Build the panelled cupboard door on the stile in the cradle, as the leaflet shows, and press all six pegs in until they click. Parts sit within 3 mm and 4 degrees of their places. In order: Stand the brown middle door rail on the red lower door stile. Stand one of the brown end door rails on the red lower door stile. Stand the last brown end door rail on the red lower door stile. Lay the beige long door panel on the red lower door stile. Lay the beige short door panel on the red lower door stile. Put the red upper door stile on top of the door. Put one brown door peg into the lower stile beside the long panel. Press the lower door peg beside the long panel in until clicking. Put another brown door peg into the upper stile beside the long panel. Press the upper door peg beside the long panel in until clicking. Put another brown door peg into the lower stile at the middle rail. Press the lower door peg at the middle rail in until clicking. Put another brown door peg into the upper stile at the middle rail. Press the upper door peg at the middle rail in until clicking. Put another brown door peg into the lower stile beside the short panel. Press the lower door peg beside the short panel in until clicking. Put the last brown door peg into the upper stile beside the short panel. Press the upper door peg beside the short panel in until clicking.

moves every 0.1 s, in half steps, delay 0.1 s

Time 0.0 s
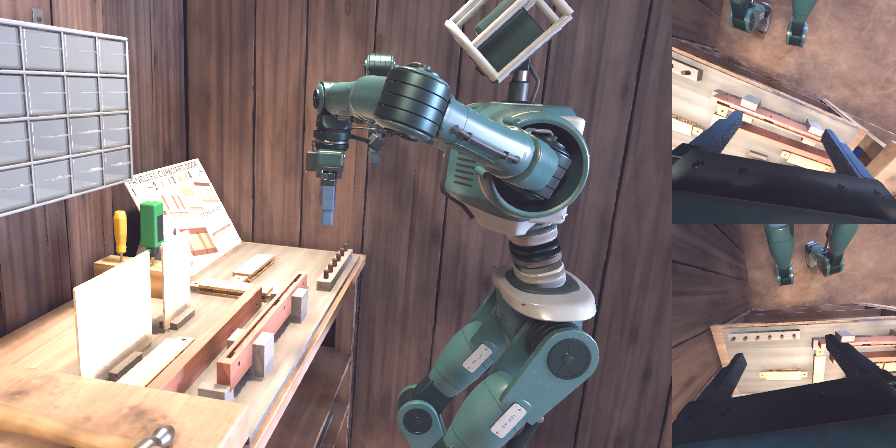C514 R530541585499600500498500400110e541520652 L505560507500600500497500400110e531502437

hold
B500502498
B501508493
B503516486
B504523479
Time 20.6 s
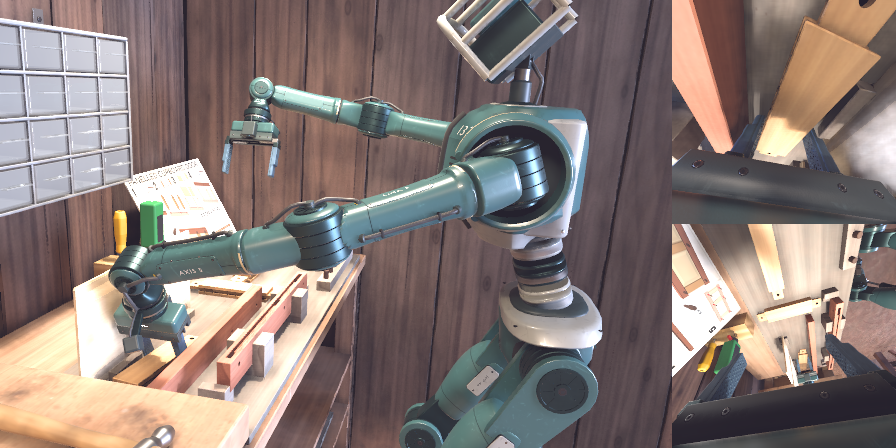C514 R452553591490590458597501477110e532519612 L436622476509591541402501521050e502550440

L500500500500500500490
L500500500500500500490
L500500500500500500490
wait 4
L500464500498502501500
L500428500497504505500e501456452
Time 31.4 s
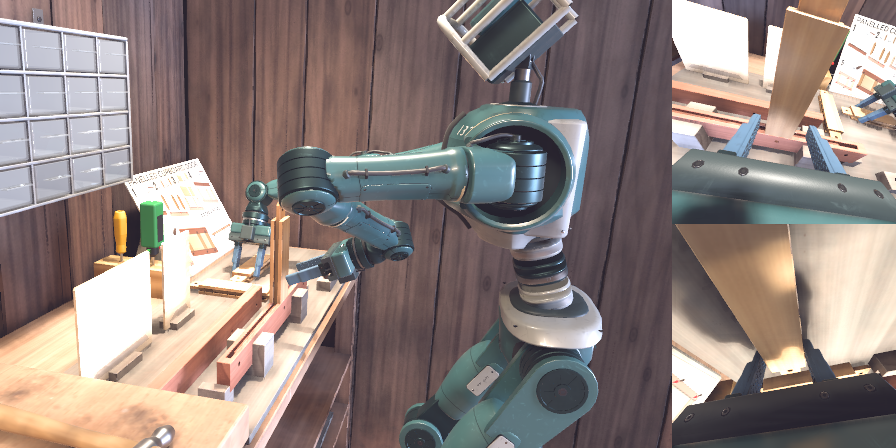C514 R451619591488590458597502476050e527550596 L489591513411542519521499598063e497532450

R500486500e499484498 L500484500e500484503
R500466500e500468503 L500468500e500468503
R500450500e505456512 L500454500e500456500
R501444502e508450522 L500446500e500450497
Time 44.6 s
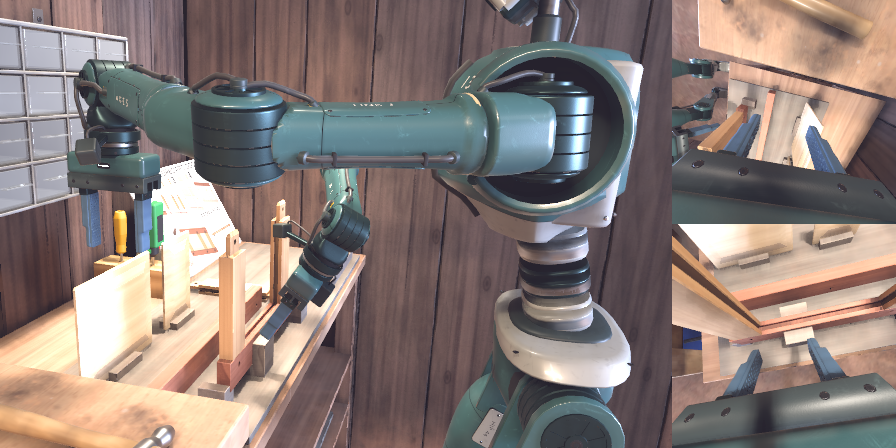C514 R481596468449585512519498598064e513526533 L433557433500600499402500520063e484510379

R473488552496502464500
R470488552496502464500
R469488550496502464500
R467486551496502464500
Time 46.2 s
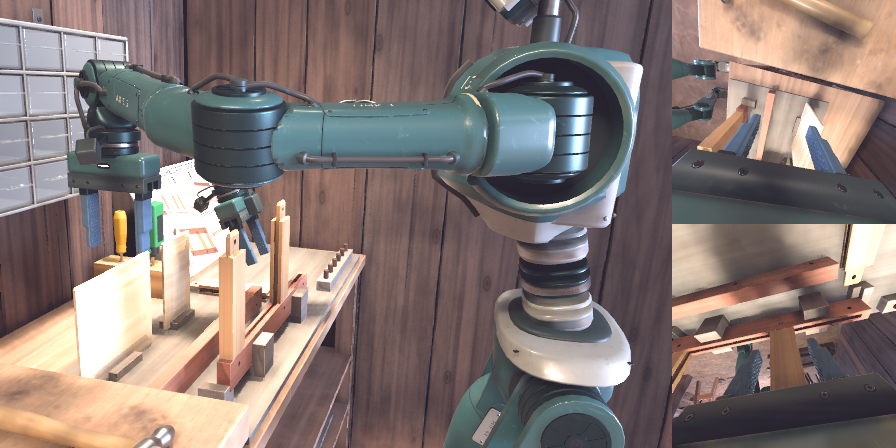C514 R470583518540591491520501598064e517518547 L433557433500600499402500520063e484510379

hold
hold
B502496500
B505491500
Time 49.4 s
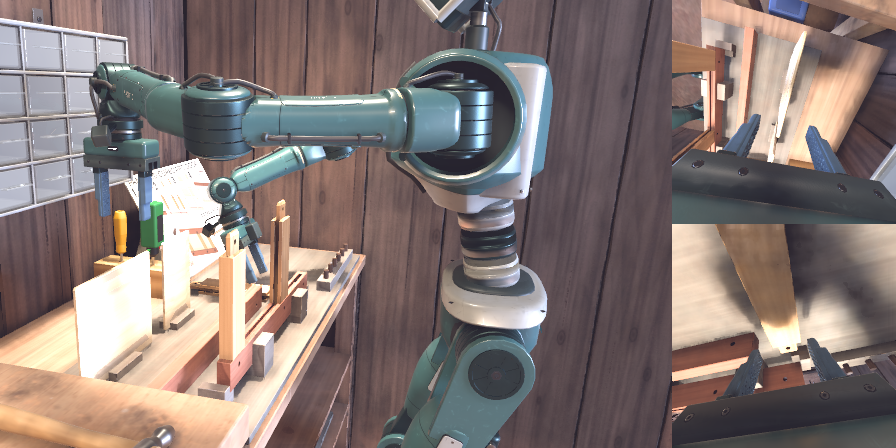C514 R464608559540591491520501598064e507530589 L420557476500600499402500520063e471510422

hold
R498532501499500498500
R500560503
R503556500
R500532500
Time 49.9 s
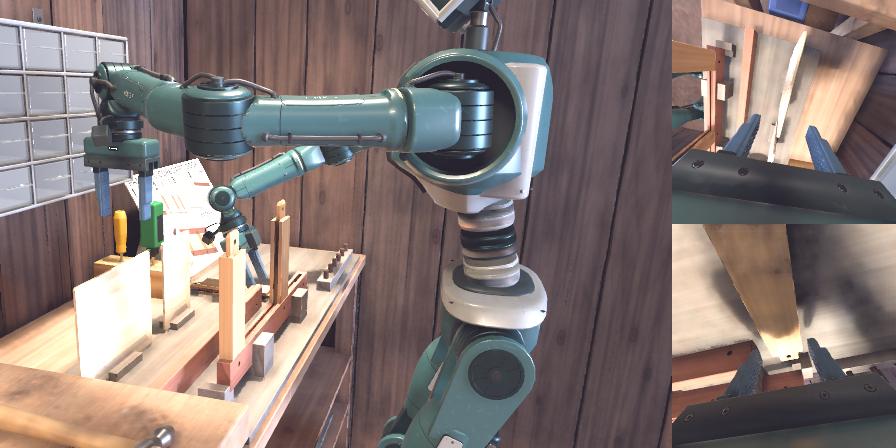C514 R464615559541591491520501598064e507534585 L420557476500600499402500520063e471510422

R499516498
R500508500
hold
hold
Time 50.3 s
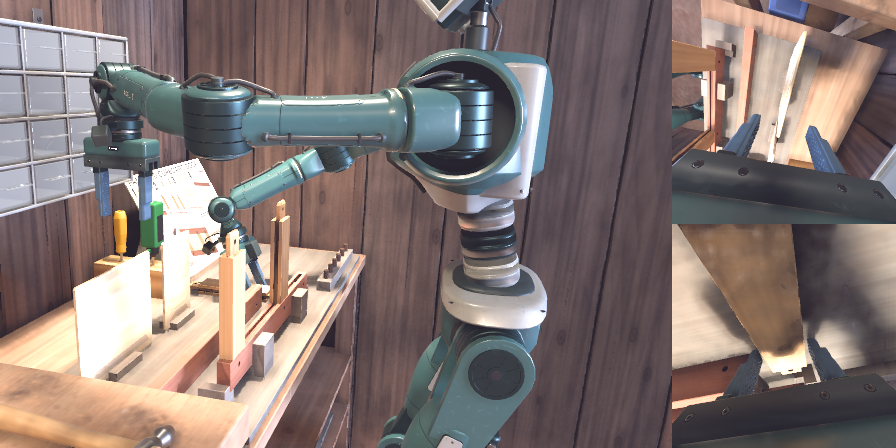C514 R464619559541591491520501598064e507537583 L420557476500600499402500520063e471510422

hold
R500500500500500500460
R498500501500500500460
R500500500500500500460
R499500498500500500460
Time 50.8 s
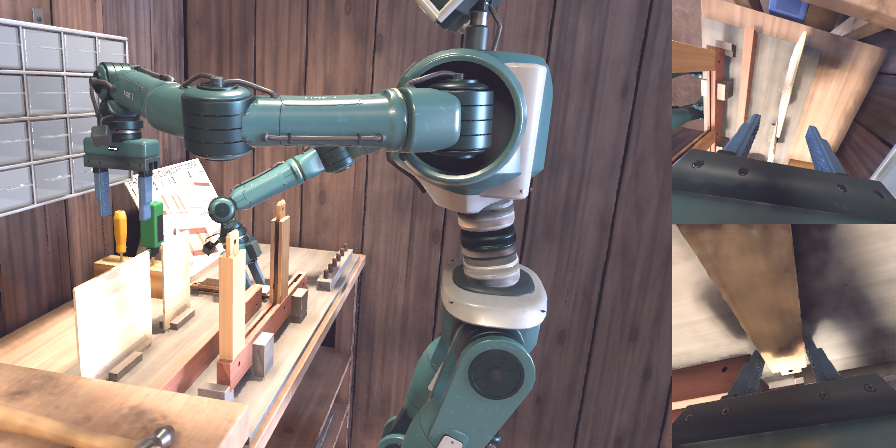C514 R464619559540591491520501598051e507537583 L420557476500600499402500520063e471510422

R500500500500500500490
R500500500500500500490
R500500500500500500490
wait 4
R500466500500500503500
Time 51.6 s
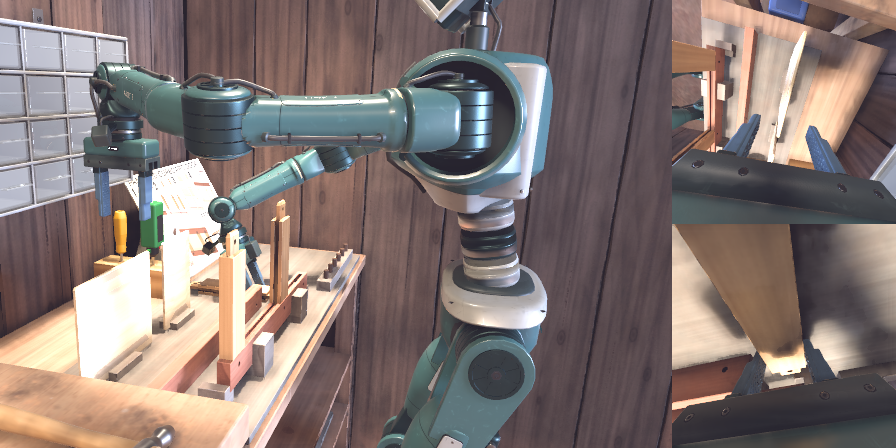C514 R463619559540591491520501598050e507537583 L420557476500600499402500520063e471510422

R498436501501500507500e509456548
R495436504504500520500
R498454501506500529500
R500466500509500535500
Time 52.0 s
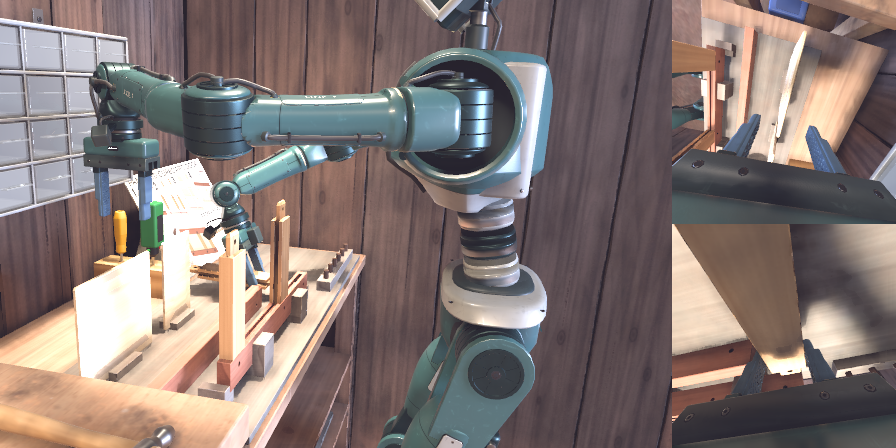C514 R463610559534594492520501598050e509530591 L420557476500600499402500520063e471510422

R502470499507500536500
R505474496507500536500
R509478495507500536500
R516484494508500538500
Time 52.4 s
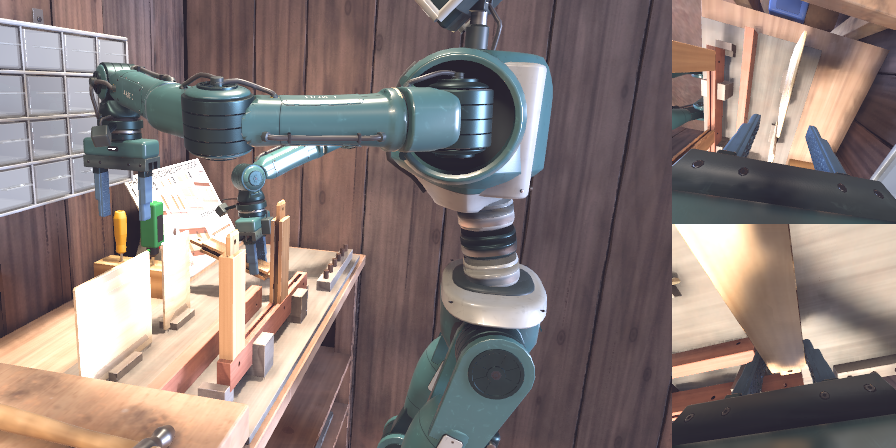C514 R464603559508600498520500598050e516524603 L420557476500600499402501520063e471510422

R520488493509500535500e533486532
R519488492509498535500e526488525
R516486491507498536500
R513486491507500536500
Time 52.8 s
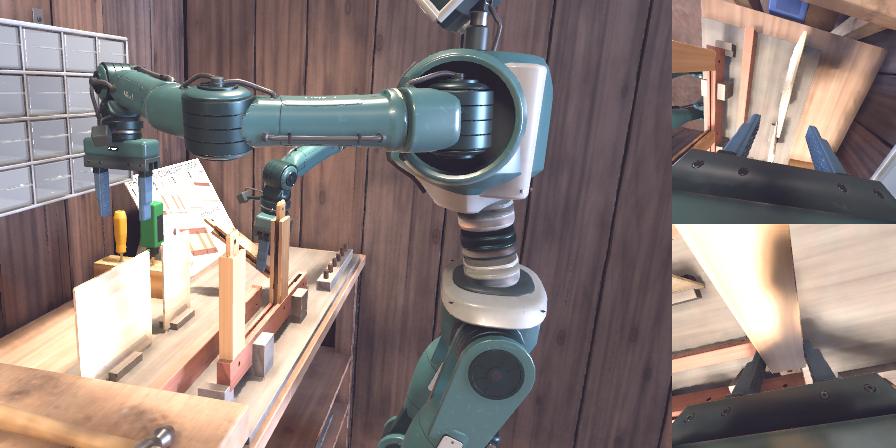C514 R467600558481598504520499598050e523521610 L420557476500600499402501520063e471510422

R512486492507500536500
R510484494508500538500
R509482495508500538500
R506480495507500536500
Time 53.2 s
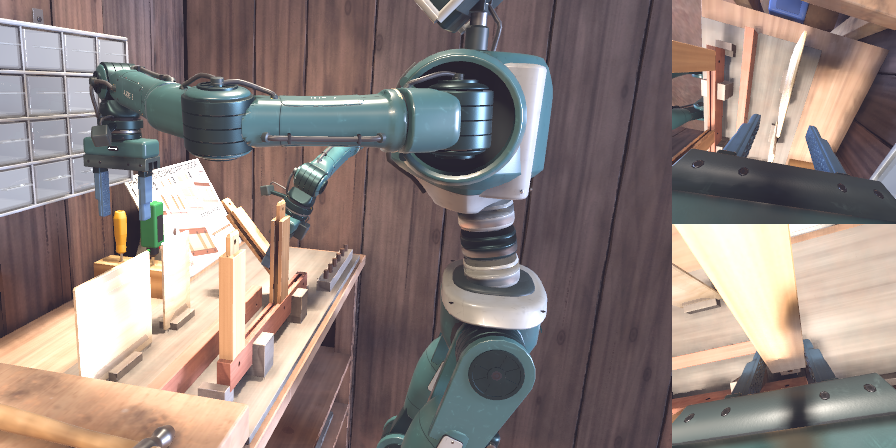C514 R470597556455589509520500598050e529523613 L420557476500600499402500520063e471510422

R508480494506500537500
R512478492507500539500
R516472491508500538500
R523466491508502538500
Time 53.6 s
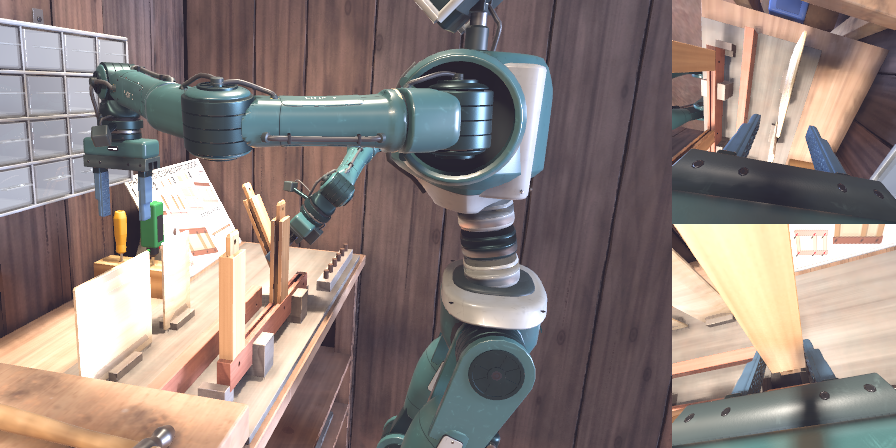C514 R472593555433573513520501598050e533528615 L420557476500600499402500520063e471510422

R534458487508502538500
R554450483507500536500
R564450480507500533500
R546486487505500522500e503530485
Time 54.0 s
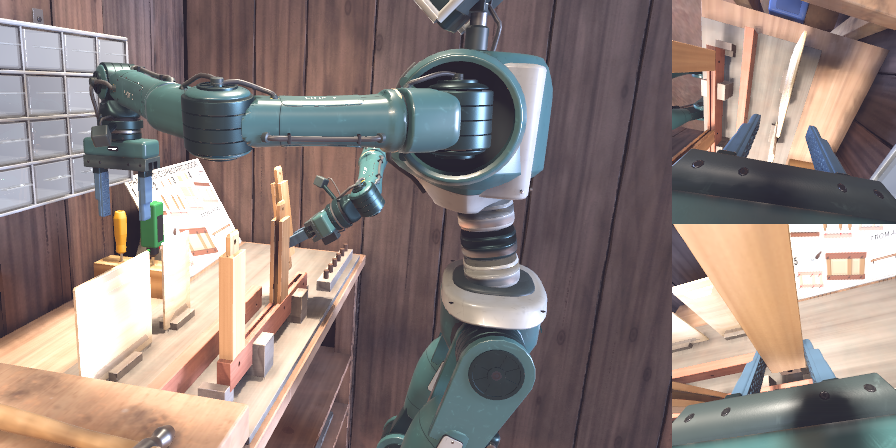C514 R481585552416551517520500598050e536534614 L420557476500600499402501520063e471510422

R518524493503500510500
R502528499
R500516500
hold
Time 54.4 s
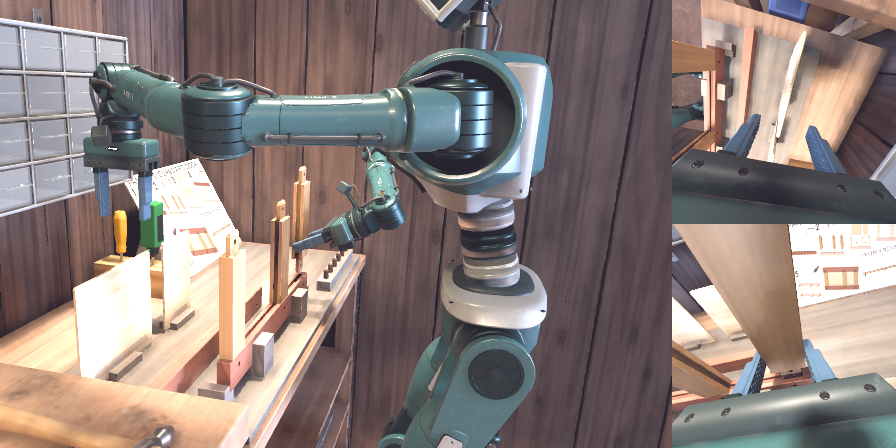C514 R487586551411541519521500598050e537539612 L420557476500600499402501520063e471510422

hold
hold
R497508500
R497516500503502500500
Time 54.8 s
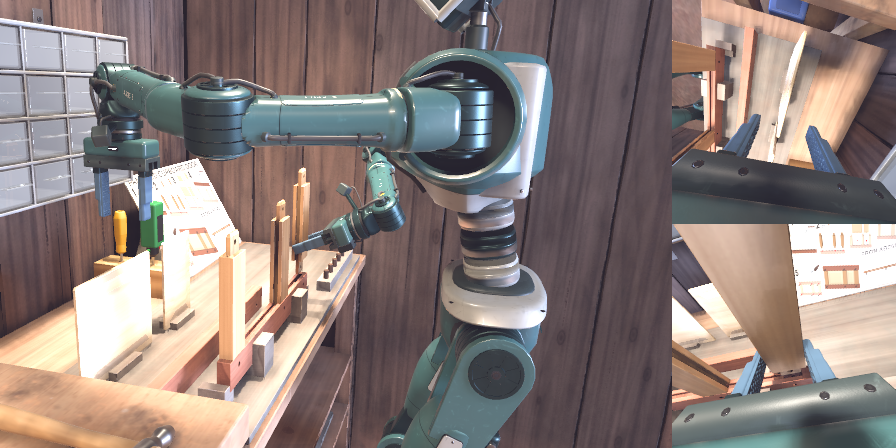C514 R487586551411542519520500598050e537539612 L420557476500600499402500520063e471510422

R499522498
R500524500500500500500
R502516499
R501506502
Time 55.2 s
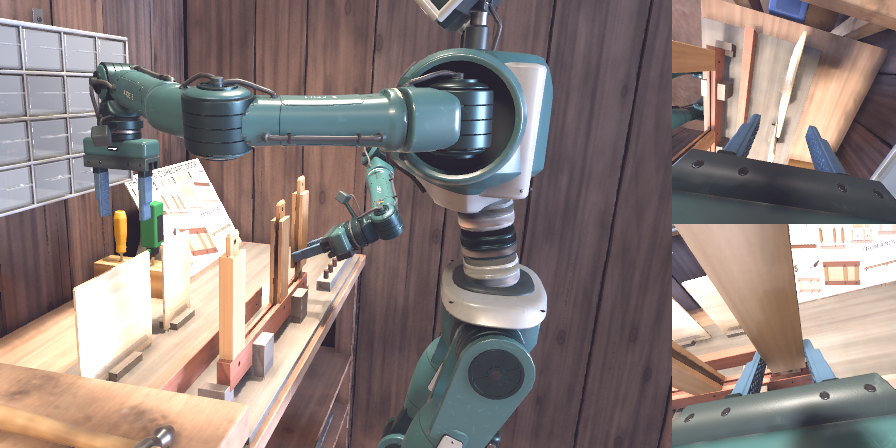C514 R486591550411542519521499598050e537542610 L420557476500600499402500520063e471510422

hold
hold
R500512500
R500526500
R500532500
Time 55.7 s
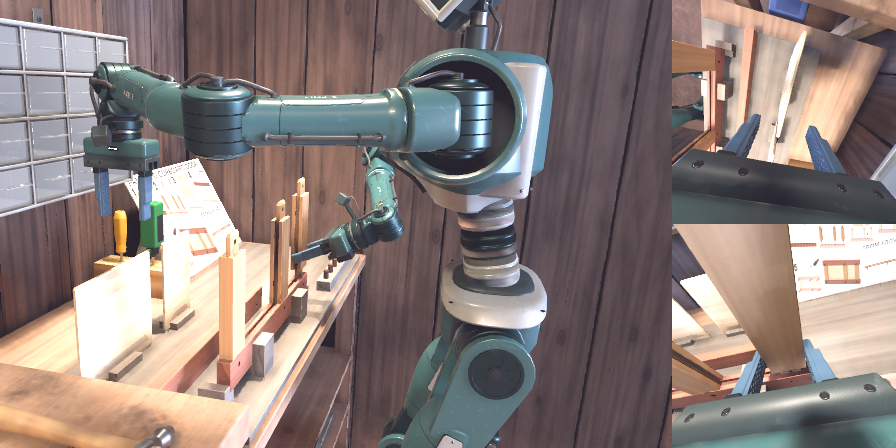C514 R486592551411542519521499598050e537542610 L420557476500600499402500520063e471510422

R500528500
R500518500
hold
hold
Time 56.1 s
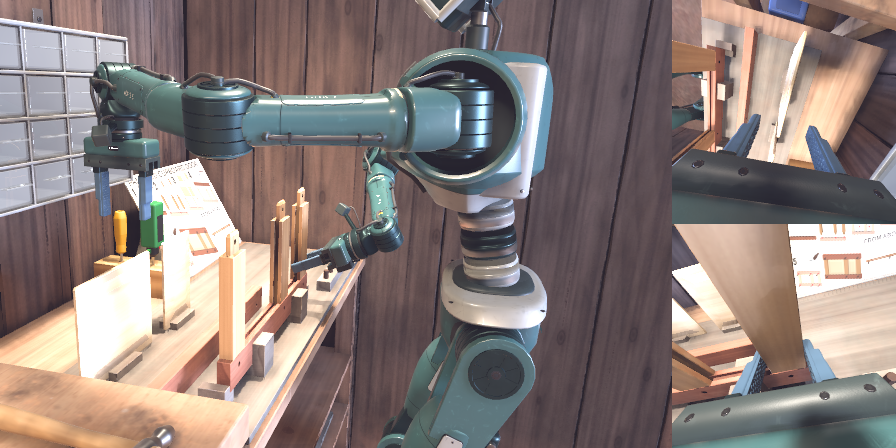C514 R486597551411541520521499598050e537544609 L420557476500600499402500520063e471510422

R500508500500500497514
hold
hold
hold
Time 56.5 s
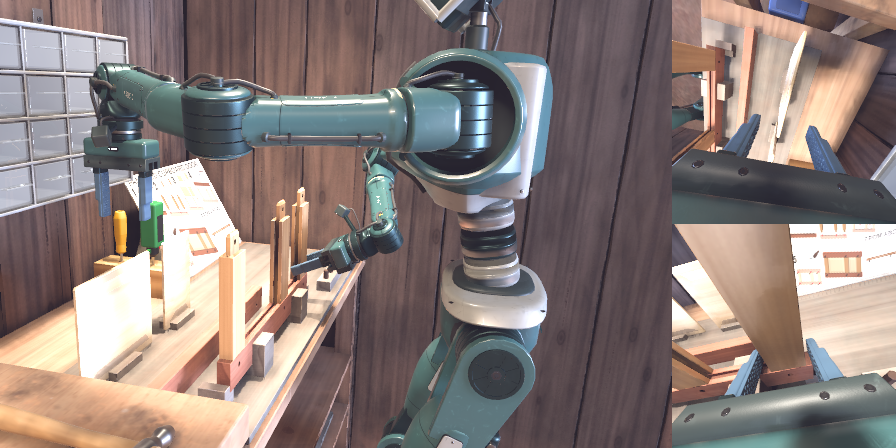C514 R486598551411542520521499598064e537545608 L420557476500600499402501520063e471510422

hold
hold
hold
R527494495 L499502493500500500481
R554488493e531518505 L497504487
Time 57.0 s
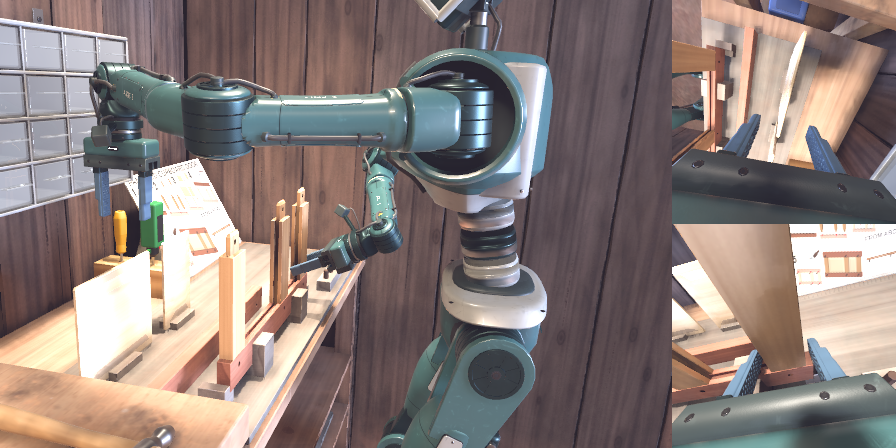C514 R487598550411542520521499598064e537545608 L420557476500600499402500520063e471510422

R552490503493506495500e540512513 L496504483
R535494523488512492481 L496504483
R526498549489510493500 L494506484
R521502568492508494500 L494506484
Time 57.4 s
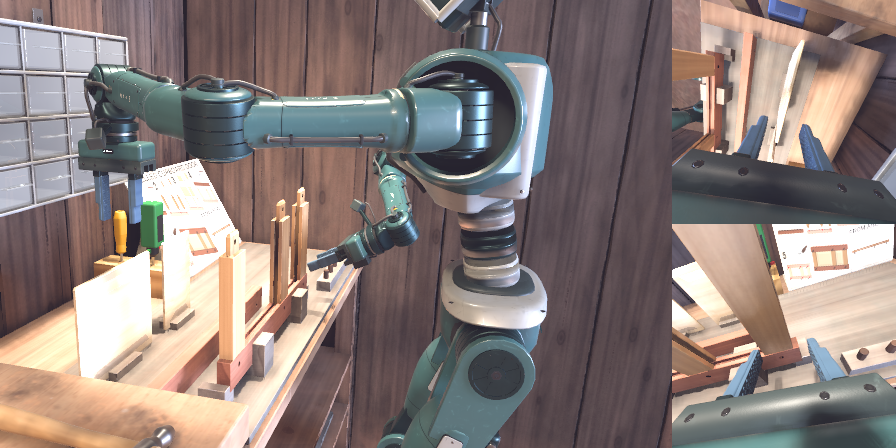C514 R497596553414546522526503596059e544546611 L419558472500600499402500520044e471510420

R508500583488512489500 L497504484
R491500592483518486500 L497504484
R475500594480520486500 L494506484
R467500594479522484500 L494506484
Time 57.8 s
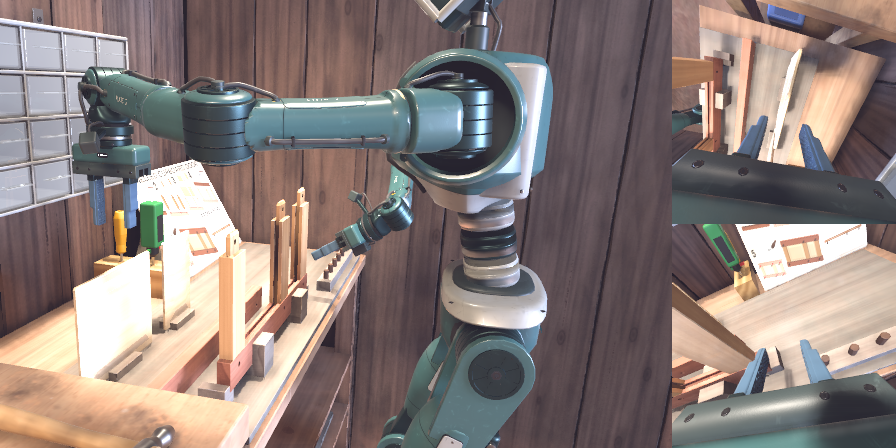C514 R497597571421556525536511593045e556533621 L418559469500600499402500520044e472511418

R461494583479524484500 L497504484
R456490566480526486500 L497504484
R448482544480528486500 L496506483
R443474522480528486500e462482498 L496506483
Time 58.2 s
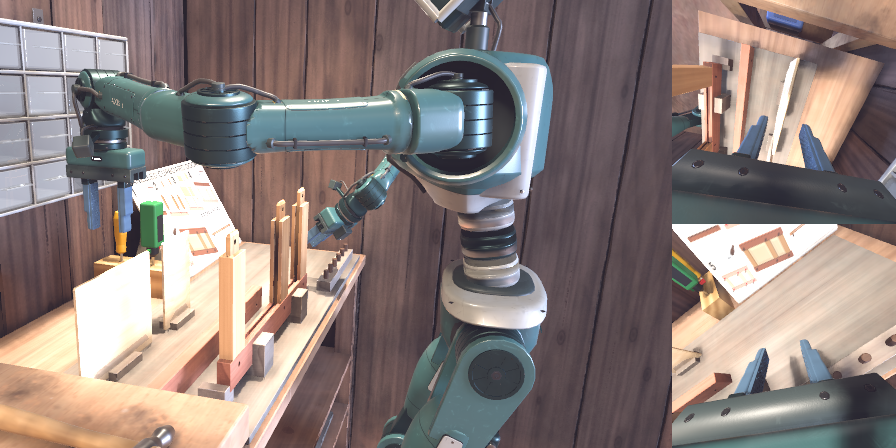C514 R488595588432568528554520582045e564521625 L417560465500600499402500520044e472511416

R439466497481528487500 L494506484
R436462481482530489500 L494506484
R434460462484532490500 L496506483
R432458448484532490500 L496504483
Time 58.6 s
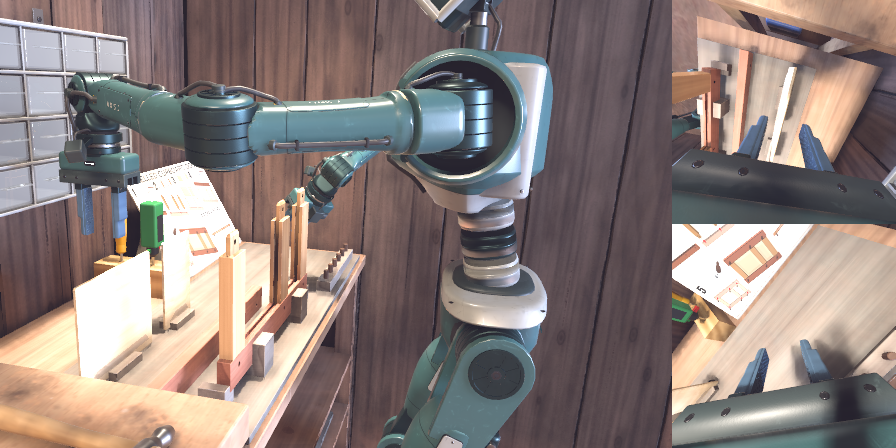C514 R474587586445578531572525565045e553519624 L416561462500600499402501520044e473512414

R434458438484530490500 L495504485
R434458435484530490500 L495504485
R438458430482530489500 L495508485500502500500
R441460427481528487500e410486440 L495510485
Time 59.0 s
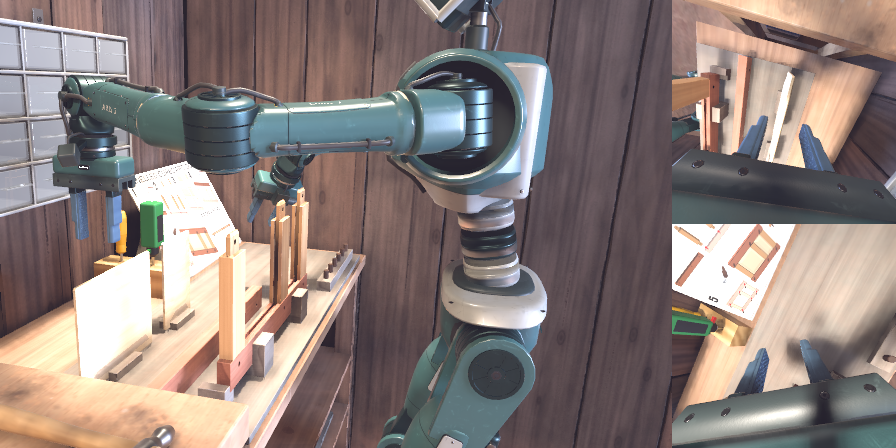C514 R460578573459585532587526543045e531519616 L415562458500600499402501520044e473512412

R442462426481528487500e419488435 L497512487
R444462422481528487500e425492430 L498514491
R447464419478526487500e431494425 L499516496
R447464419478526487500e437490423 L499518496
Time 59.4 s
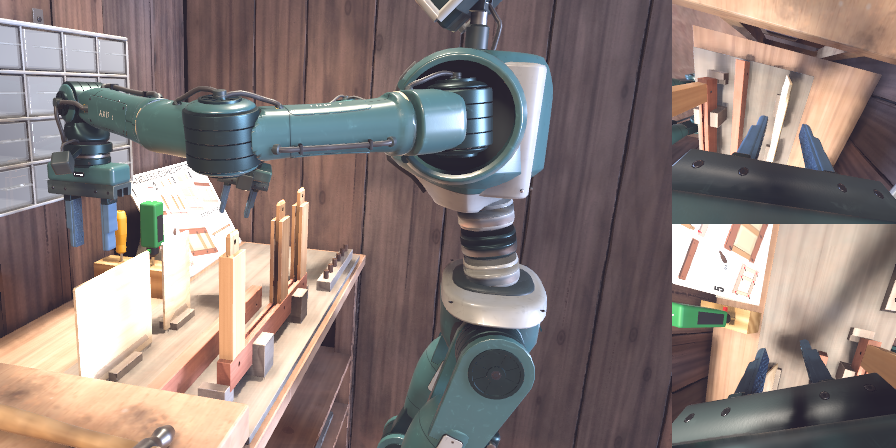C514 R448569556474593525596521520045e513517601 L415565456500600499402501521044e474513411

R447464416478526487500 L500514497
R450468414478526487500 L502516499
R450472414478526487500 L500516500
R449484415478526487500 L500516500
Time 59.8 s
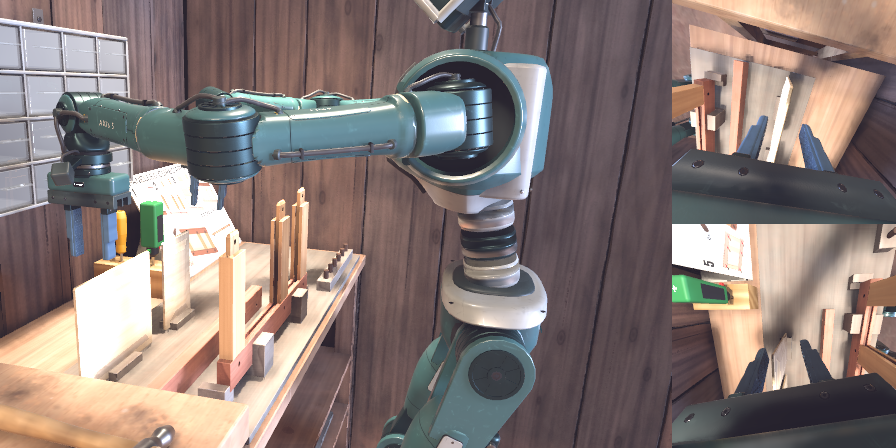C514 R437562537489598513599512498045e501515583 L415568456500600499402501521044e474515411

R450506419481524487500 L500516500
R456528430484522490500 L500514500
R474542457490514495500 L500512500
R490548485 L500508500
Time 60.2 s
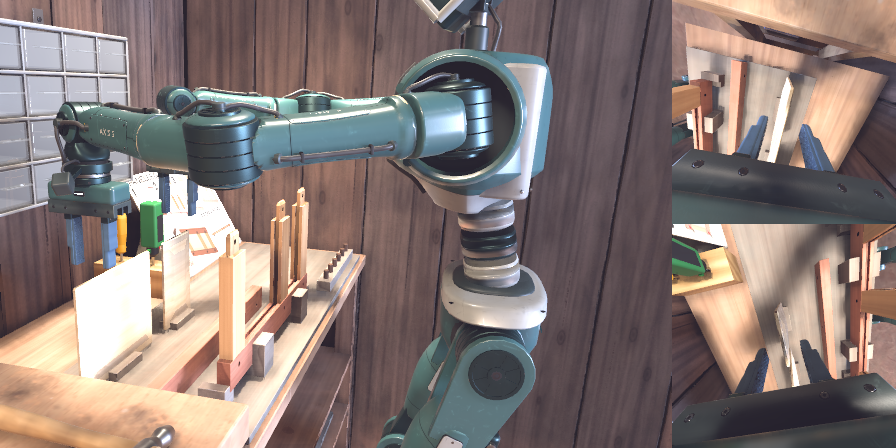C514 R428564521499600501598501480045e493515561 L415572456501600499402501521044e474517411

R497536503498500501500
R498516504 L500502500
R498504501
hold
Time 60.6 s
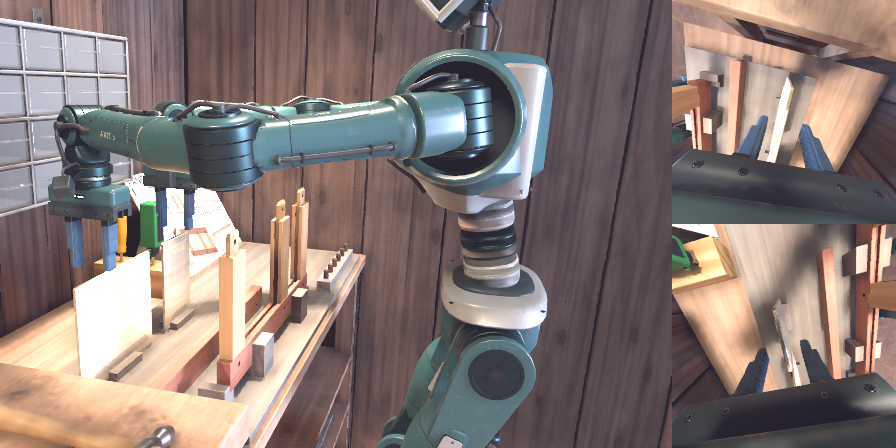C514 R427570520500600499598500480045e493518557 L415573456500600499402501521044e474517411

R500502500
hold
hold
hold
R498534501 L503524519
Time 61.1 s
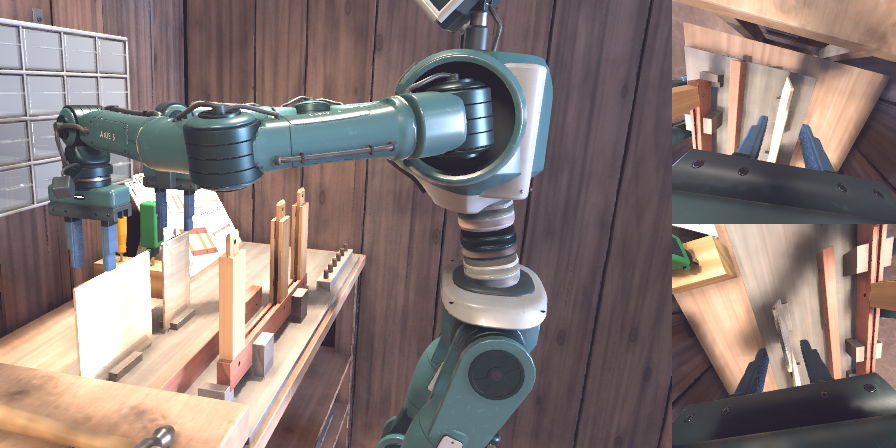C514 R427570520499600499598501480045e493518557 L415573456500600499402501521044e474517411

R496568501 L506548537
R497584500 L508560546e496524529
R498578501 L508558543e498522528
R500558500 L509556542e498522528
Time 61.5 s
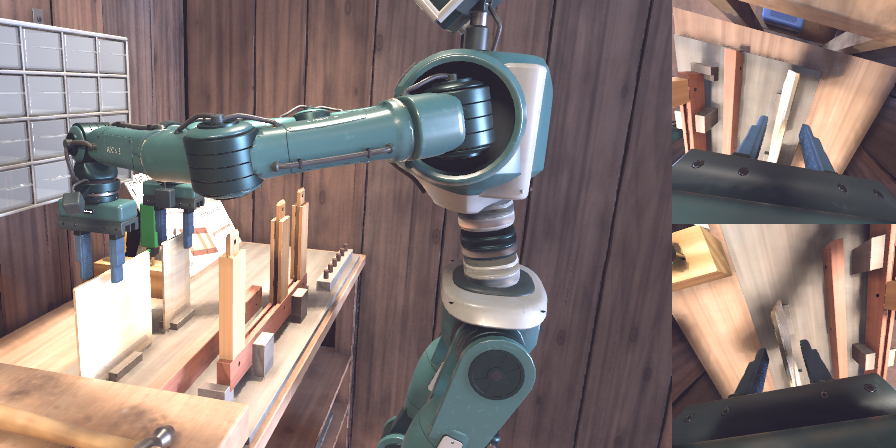C514 R427582520499600500598500480045e494523555 L416581462501600499402501521044e474521415

R500538500 L508552538
R499518498 L505540525
R500508500 L502528509
R500502500 L500516500
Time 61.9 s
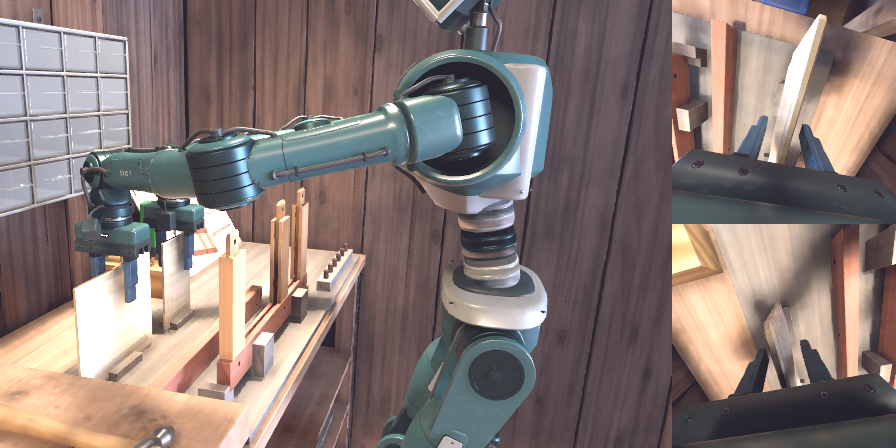C514 R427591520499600499598500480045e495527552 L417592469501600499402501521044e473525421

L500508500
hold
hold
R500500500500500500460 L500498500501500502460
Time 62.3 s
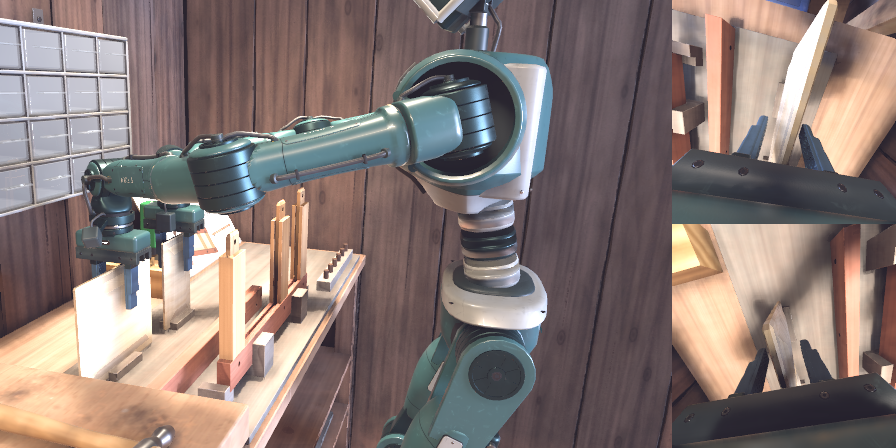C514 R427591520499600500598501480045e495527552 L417594469500600499402501521044e473527422

R500500500500500500460 L500498500500500500460
R500500500500500500460 L500500500500500500460
L500500500500500500464
hold
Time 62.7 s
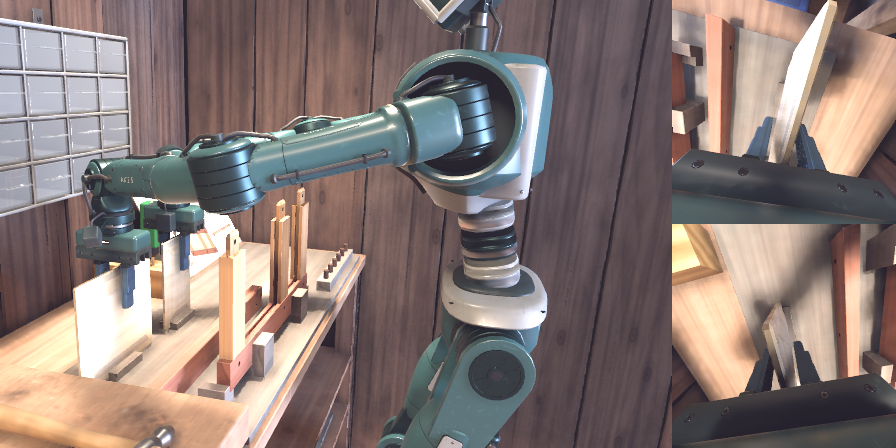C514 R427591520499600500598501480023e495527552 L417594470500600499402500521027e473526421

hold
hold
hold
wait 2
R500466500 L500466500
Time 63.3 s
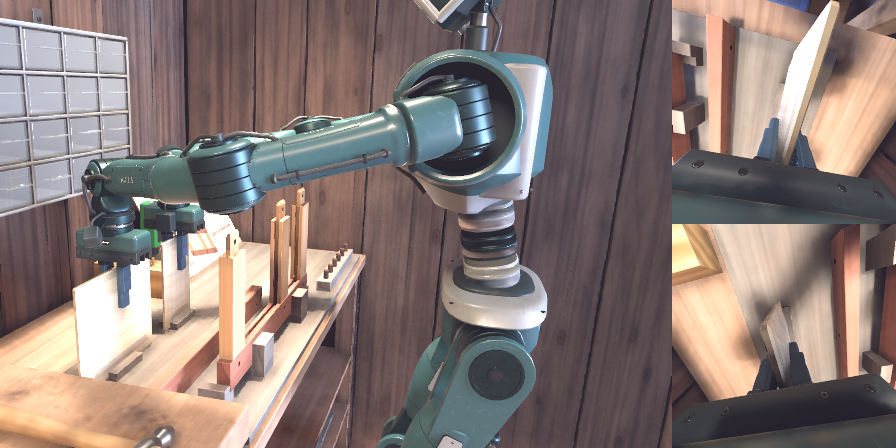C514 R427591520499600499598500480016e495527551 L417594469500600499402501521016e473526421

R500430500e494464526 L500430500
R507408502 L505404503
R518406506 L515400505
R532410512500500500500 L530406511
